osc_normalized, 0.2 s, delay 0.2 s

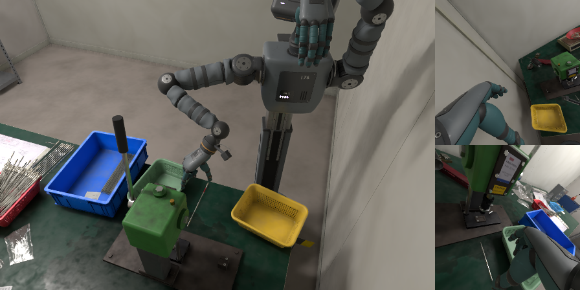R 339 -338 159, 8 4 -100, 41 -91 0, 61, tips 15 -5 125, 15 98 125, 6 43 74, -10 40 66, -21 39 60. L 319 -56 672, 0 0 -100, -100 0 0, 96, tips 15 12 123, 21 -106 124, 4 -106 125, -13 -107 122, -28 -104 102. Camera 1028 -218 1007, -72 -5 -69, -7 100 0

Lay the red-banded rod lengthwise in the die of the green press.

[-0.001, 0.000, -0.050, 0.003, 0.001, -0.148, 0.29, 0.004, 0.049, -0.074, 0.003, -0.054, -0.068, 0.000, 0.000, 0.000, 0.000, 0.000, 0.000, 0.000, 0.000, 0.000, 0.000, 0.000, 0.000, 0.000, 0.000, 0.000, -1.00, 0.000, 0.000, 0.000, 0.000, 0.000, 0.000, 0.000, 0.000, 0.000, 0.000, 0.000, 0.000, 0.000, 0.000, 0.000]
